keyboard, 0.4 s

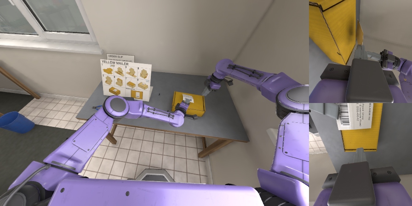R 349 524 495, -14 99 1, 7 0 100, 0. L 232 559 455, 54 21 82, 13 -98 16, 0. Base. Camera 695, 0 79 62, 100 0 0

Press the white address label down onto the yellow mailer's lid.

L> d26 f3 w3 x1
